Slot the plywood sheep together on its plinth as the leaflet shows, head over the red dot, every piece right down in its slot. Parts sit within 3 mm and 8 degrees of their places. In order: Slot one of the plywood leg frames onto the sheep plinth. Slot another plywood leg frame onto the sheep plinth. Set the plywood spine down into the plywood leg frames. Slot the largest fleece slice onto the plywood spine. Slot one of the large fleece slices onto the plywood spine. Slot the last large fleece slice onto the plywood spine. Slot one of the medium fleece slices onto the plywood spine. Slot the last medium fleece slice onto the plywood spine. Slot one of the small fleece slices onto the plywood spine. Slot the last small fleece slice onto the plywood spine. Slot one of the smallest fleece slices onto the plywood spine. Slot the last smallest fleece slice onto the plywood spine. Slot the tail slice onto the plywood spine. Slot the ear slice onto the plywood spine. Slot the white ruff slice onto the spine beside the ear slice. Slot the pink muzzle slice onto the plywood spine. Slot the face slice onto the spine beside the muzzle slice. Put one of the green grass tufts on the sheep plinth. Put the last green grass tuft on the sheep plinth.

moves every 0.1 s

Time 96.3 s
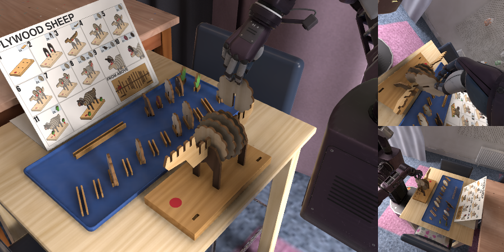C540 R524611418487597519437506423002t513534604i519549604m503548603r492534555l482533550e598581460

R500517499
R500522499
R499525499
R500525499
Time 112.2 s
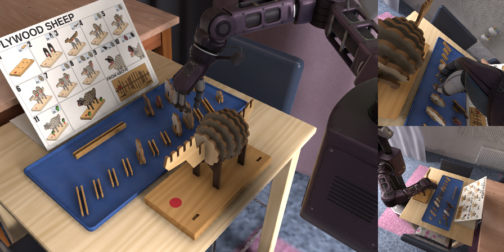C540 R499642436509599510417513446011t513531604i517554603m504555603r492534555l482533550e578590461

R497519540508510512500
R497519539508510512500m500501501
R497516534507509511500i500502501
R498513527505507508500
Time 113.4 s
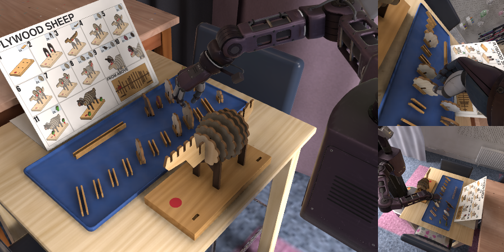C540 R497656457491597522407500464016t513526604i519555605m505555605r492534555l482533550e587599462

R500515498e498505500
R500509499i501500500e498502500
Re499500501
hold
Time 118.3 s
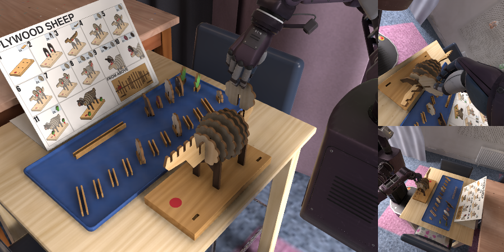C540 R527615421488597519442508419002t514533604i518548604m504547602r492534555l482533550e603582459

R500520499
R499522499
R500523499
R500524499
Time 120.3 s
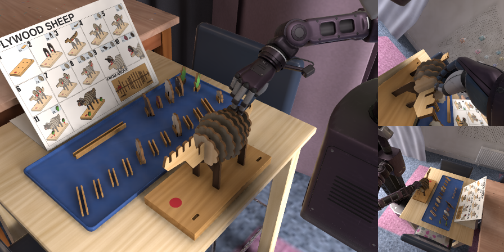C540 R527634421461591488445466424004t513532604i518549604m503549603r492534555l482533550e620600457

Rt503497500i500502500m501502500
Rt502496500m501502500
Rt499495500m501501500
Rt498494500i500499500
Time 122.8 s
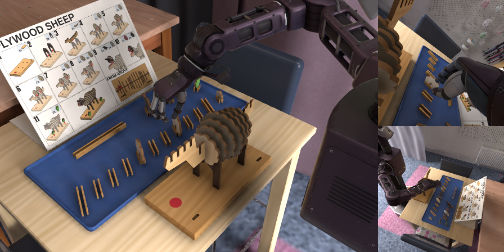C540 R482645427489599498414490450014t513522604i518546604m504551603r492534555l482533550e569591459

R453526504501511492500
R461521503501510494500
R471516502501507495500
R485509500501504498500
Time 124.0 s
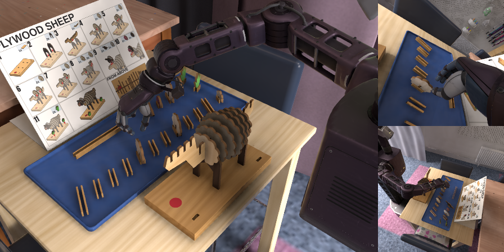C540 R465655428500600500407500464016t513523604i519552605m505553604r492534555l482533550e549596451

hold
R500502499
R500505499
R500509499
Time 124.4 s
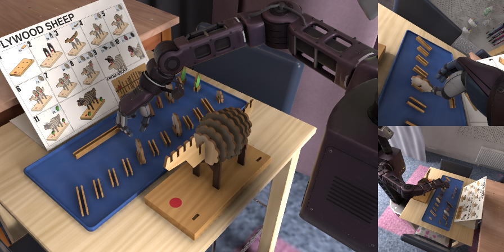C540 R465656429500600500407500464018t513524604i520555605m505554605r492534555l482533550e549597451

R500512499
R500515499e496504498
R500515498e497503498
R501509498e497503499
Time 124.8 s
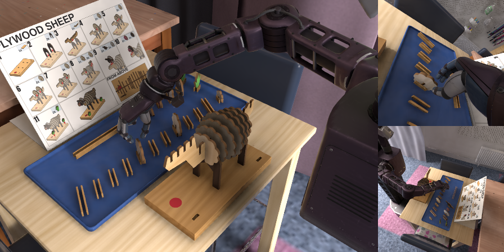C540 R465662429500600500407500464018t513524604i520555605m505554605r492534555l482533550e548599450

R501503499e499503500
Re499500500
hold
hold
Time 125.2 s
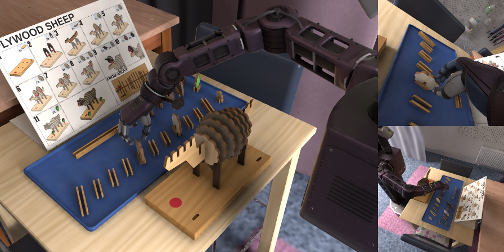C540 R465662429500600500407500464018t513524604i520555605m505554605r492534555l482533550e548599450

Rt504504500i499496499m499502500
Rt504505500i499495499
Rt504505500
Rt503506499i499495498m499501500
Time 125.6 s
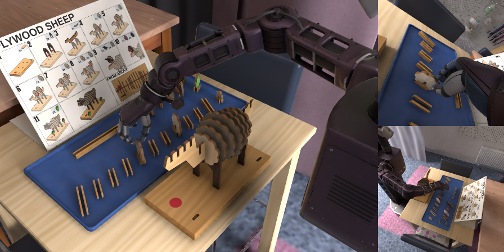C540 R465663429500600500407500464012t516528604i519550604m505556605r492534555l482533550e548599450

Rt502506499i499495498
Rt501507499
Rt501506499i500496499
Rt501507498
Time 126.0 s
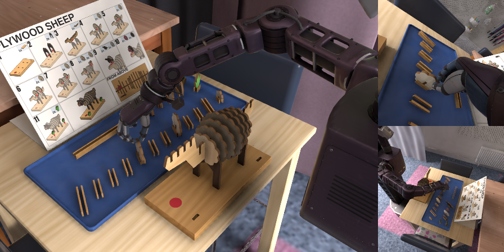C540 R465663429500600500407500464007t518532604i518548603m504557605r492534555l482533550e548599450

Rt502509497
hold
hold
R500488498i499495498
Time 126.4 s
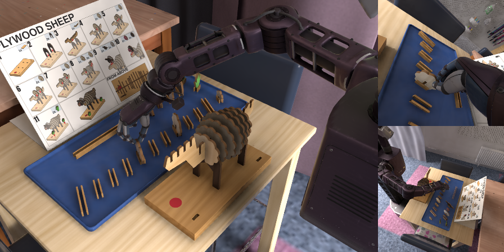C540 R465663429500600500407500464006t519534604i519549604m504557605r492534555l482533550e548599450

R501474497
R506461493500498499500
R514456487500494499500
R523457479500490500500
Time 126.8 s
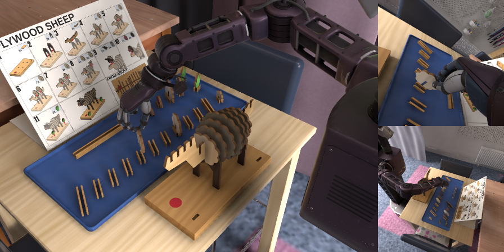C540 R467649426501600500408500460006t519534604i518549604m504557605r492534555l482533550e551592451

R529460474500488500500
R532463471500487500500e519478505
R533463470500486500500e519479504
R534463469499485499500e518481503
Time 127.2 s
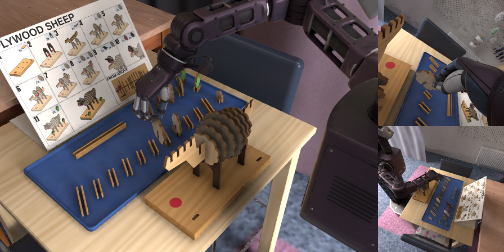C540 R480633415499600501417500445006t519534604i518549604m504557605r492534555l482533550e560582454

R534463469499485499500
R533464470499486499500
R531466471500487499500
R525473476500489500500
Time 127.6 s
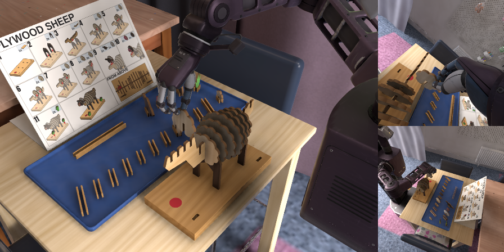C540 R494618403500600500429500429006t519534604i518549604m504557605r492534555l482533550e566576454

R518480482499492500500
R510489490499495499500
hold
hold
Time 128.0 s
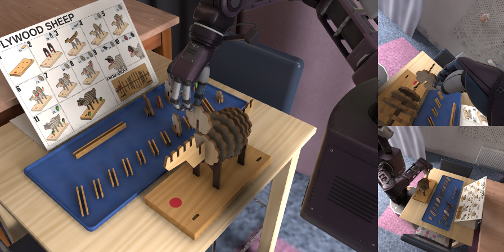C540 R499613399500600500435500424006t519534604i518549604m504557605r492534555l482533550e567574454

hold
hold
R500500499497496500500
R501502500495493499500
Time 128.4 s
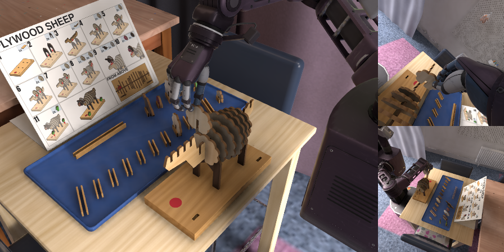C540 R499613399500600498437499423006t519534604i518549604m504557605r492534555l482533550e567575455

R501506501496495499500e500509503
R500510500498498500500e501505502
R500515498
R500520498
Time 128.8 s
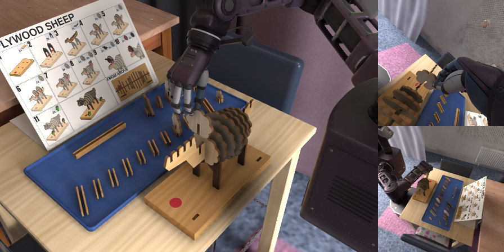C540 R499617399501600494440496420006t519534604i518549604m504557605r492534555l482533550e567578456

R500522499
R500523499
R500523499
R500523499
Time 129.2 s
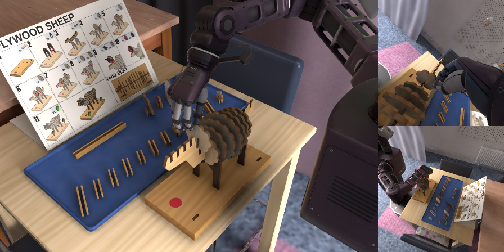C540 R499626399501600494440496420006t519534604i518549604m504557605r492534555l482533550e567584457

R500521498502500499500
R500520498503500498500e494502498
R499514498507500494500e487492493
R498507498511500491500
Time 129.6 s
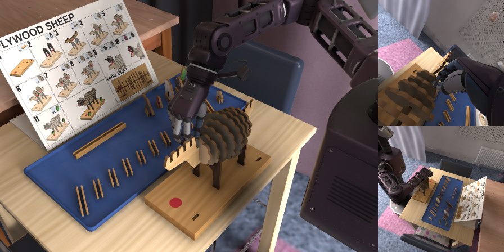C540 R499635399505600499441502420006t519534604i518549604m504557605r492534555l482533550e564584456

R498503497513500489500
R499503497513500489500
R499504497511500491500
R499503498508500494500
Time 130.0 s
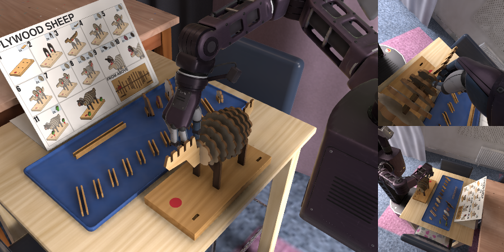C540 R499636399520597516442525422006t519534604i518548603m504557605r492534555l482533550e555578450

R500502498504500497500
hold
hold
R500500499
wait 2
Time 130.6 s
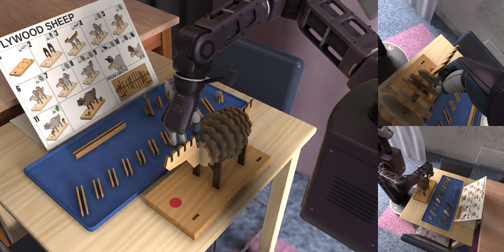C540 R499637399522596519443529423006t519534604i518548603m504557605r492534555l482533550e553577449

hold
R500501499
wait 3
Rt501492502i499502500
Rt502491502
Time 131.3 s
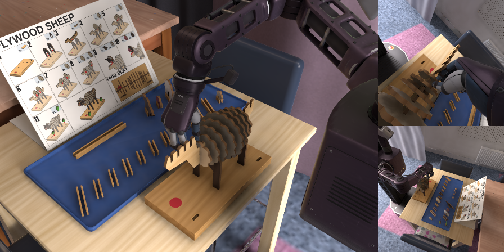C540 R499637399522596519443529423007t519533604i518548603m504557605r492534555l482533550e553578449

Rt503490502
Rt502493501i500502500
Rt500495500i500502500
Rt499497500
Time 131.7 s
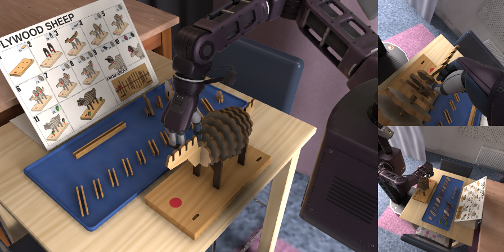C540 R499637399522596519443529423015t521526606i517551603m504557605r492534555l482533550e553578449

Rt497497500i500502500
Rt496498500i501502500
Rt496499500
R500500499t497501499i500502499
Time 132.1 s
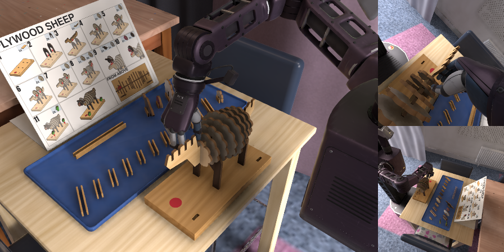C540 R499637399522596519443529423016t518526605i518553603m504557605r492534555l482533550e553578449

Rt500502499i500502499
Rt503504499
Rt503501500i500503500
Rt502500501i500503500
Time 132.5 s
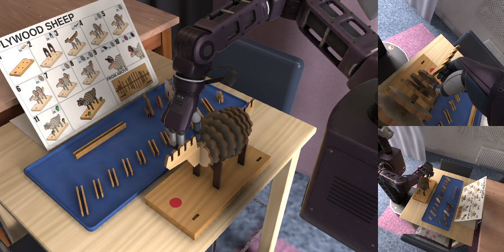C540 R499637399522596519443529423014t519529604i518556602m504557605r492534555l482533550e553578449

Ri500502501
Ri500500501
R500498499
R499488498
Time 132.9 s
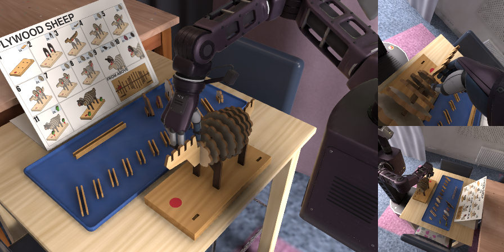C540 R499636399522596519443529423016t519528605i518557603m504557605r492534555l482533550e553578449

R498480500
R497485511501504503500t499501500i500498500e510490502
R496497525502509507500
R495510536502512510500i500498500
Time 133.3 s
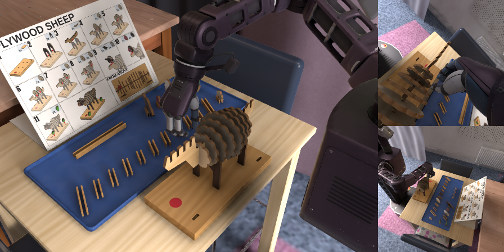C540 R497633408516597519433525430014t518529605i518555603m504557605r492534555l482533550e560576452

R494520541502512511500t499501500i500498500
R494524542502513512500i500498500
R494525542503513512500i500498500
R494525542503513511500e522515511
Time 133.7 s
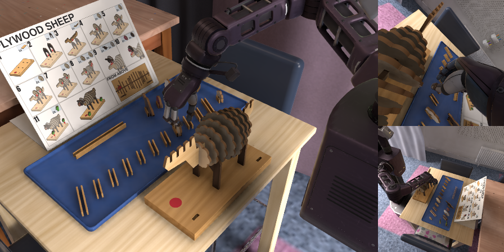C540 R494642424505598520420516443013t518530605i518553603m504557605r492534555l482533550e568581457

R494525542503514511500e520514509
R494524541503513512500
R494523539502512511500
R495519532502510509500i500500501
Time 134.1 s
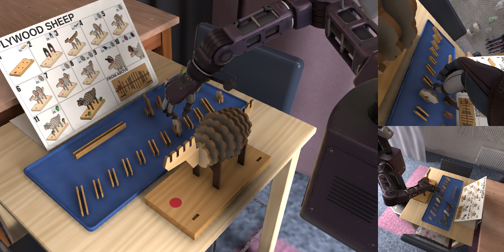C540 R491652441494597522409504459012t518530605i518553603m504557605r492534555l482533550e575588460

R497514523502508507500
R498507512i500501501
R499502504i500502501
hold
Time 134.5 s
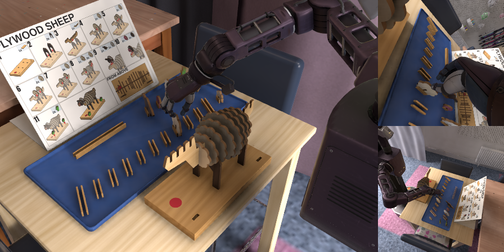C540 R491655446491597524407500463013t518530605i518554605m504557605r492534555l482533550e577592461

Ri500502501
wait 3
R500498499
hold
hold
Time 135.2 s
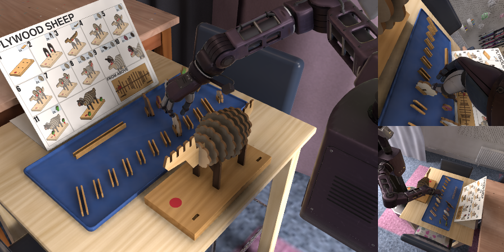C540 R491655446491597524407500463014t518530605i518555606m504557605r492534555l482533550e577592461

hold
R500508498500501500500t495495499i502499500m501498500
R500515498
R500518498
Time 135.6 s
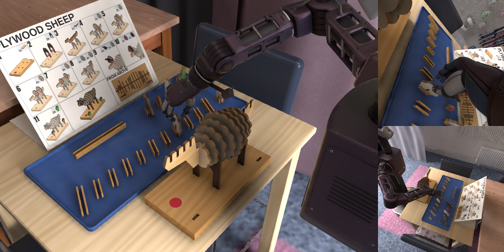C540 R491659446491597524407500464016t514526604i520555606m505555605r492534555l482533550e577594461

R500516499m501499500
R500509499
hold
hold
Rt499503500i499498500m499498500
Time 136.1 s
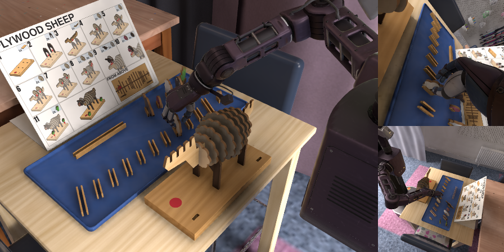C540 R491662446491597524407500464017t513525604i520555606m505554605r492534555l482533550e576596461

Rt499505500i498495499m499495498
Rt499505500
R500500499t500506499i499495498m499495498
Rt501507499i500495499m499496498
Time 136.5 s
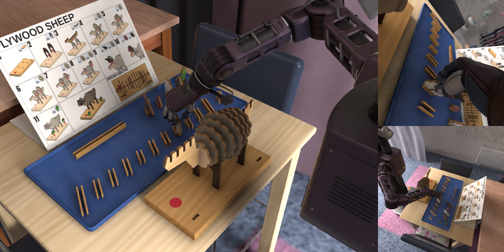C540 R491662446491597524407500464006t512531604i518549604m504549603r492534555l482533550e576596461

Rt501507499i500495499m499496498
Rt501507499i500495499m500496498
Rt502508497
Rt502510497m500496498
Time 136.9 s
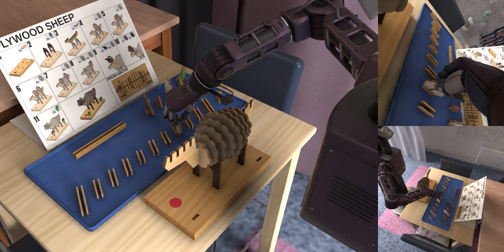C540 R491662446491597524407500464002t513532604i518547604m504547602r492534555l482533550e576596461

hold
Rt502509497i499496498
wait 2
R500488499
R500476499e503483499
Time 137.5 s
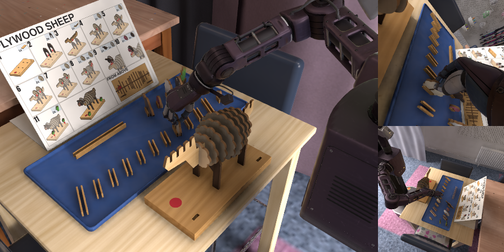C540 R491661446491597524407500464002t513533604i518548604m503547602r492534555l482533550e576595461

R501462498
R502454497
R507449495500497500500
R514451491501494500500
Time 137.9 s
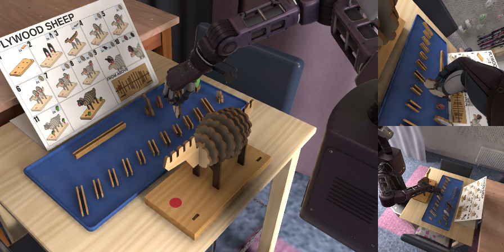C540 R492643445490597524407500463002t514533604i518548604m503547602r492534555l482533550e580586460

R525458485501491499500
R534465480501487498500e531486499
R540471477501485498500e534490498
R542475475501484498500e536496498
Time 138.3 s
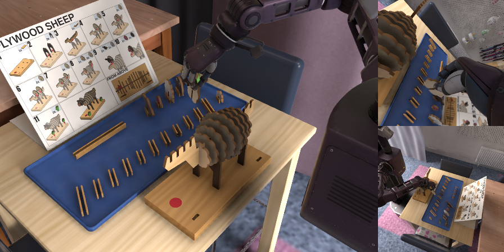C540 R507626437487596524416502445002t514533604i518548604m503547602r492534555l482533550e596580459

R543477475501484497500e534499497
R543477475500484497500e532498495
R542479475500484497500
R539483477501484498500
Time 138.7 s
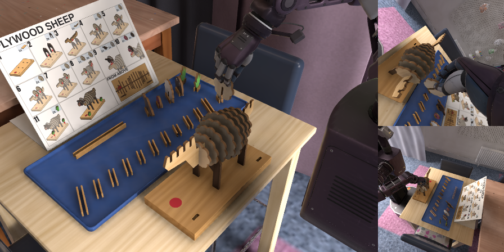C540 R522618428485596522429505430002t514533604i518548604m503547602r492534555l482533550e606579458

R530494483501488498500
R520505488500492498500
R509507493
hold
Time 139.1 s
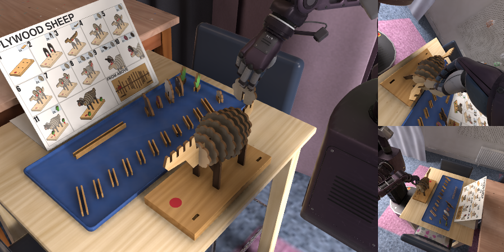C540 R532618423483596521438506421002t514533604i518548604m503547602r492534555l482533550e612582457

hold
hold
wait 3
R500501500
hold
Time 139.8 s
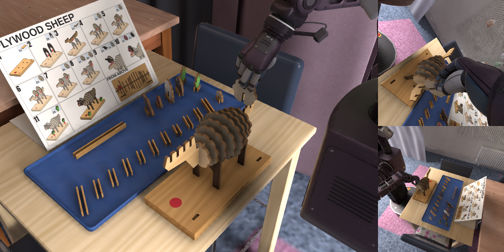C540 R532618423484597521438506421002t514533604i518548604m503547602r492534555l482533550e612582457

hold
hold
R499500499500496498500
R499501499499493497500
R499505499499495497500
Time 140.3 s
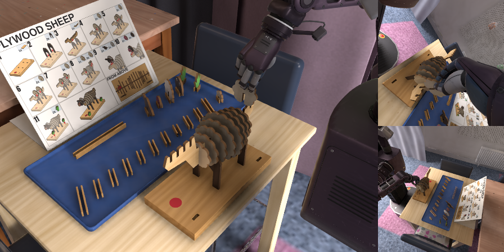C540 R532619423485597519442507419002t514533604i518548604m503547602r492534555l482533550e611582457

R500510499
R500517499
R500522499
R499524498
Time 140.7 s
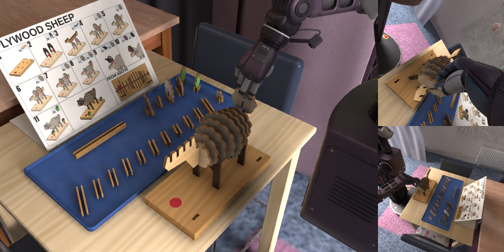C540 R532625423486597519444508418002t514533604i518548604m503547602r492534555l482533550e610584458

R499524499500500501500
R500520500497500504500
R501514500492500507500
R502509500488500510500
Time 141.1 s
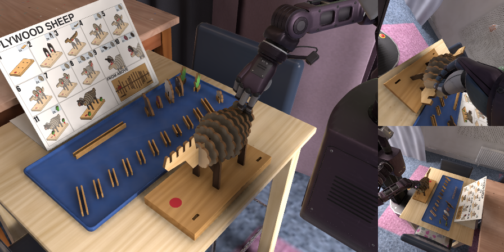C540 R532633423481597513444500417002t514533604i518548604m503547602r492534555l482533550e614590458

R502506501487500511500
R501505501486500512500
R501505501486500512500t500508497
R500505501489500510500
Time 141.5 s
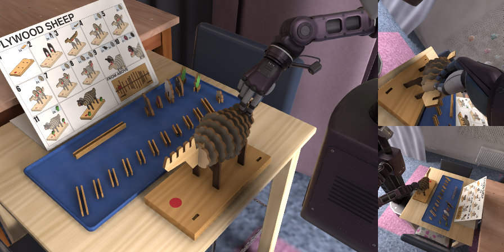C540 R532635423465593495446475420002t514533604i518548604m503548602r492534555l482533550e623597455

R500505501492500507500t500508497
hold
R499502500498500501500
hold
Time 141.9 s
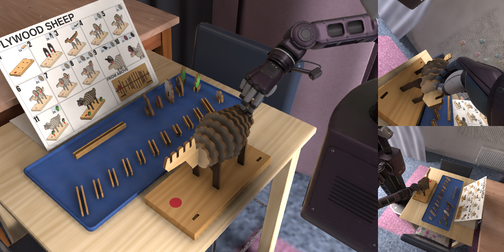C540 R532636423459590488448466422002t513534603i518549604m503549603r492534555l482533550e626599454

hold
hold
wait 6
Rt500496500i500499500m500501500
Rt502496500i500499500m500502500
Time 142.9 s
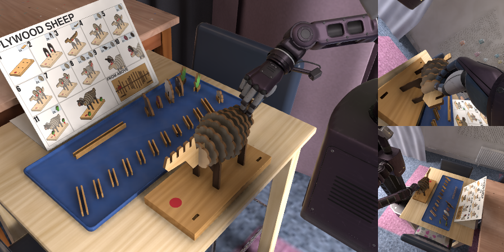C540 R532636423458590488448465422004t513532603i518549605m503549603r492534555l482533550e626599454

Rt504497500i500499500
Rt504496500m500502500
Rt500495500i500499499m500502500
Rt497495500i500500499
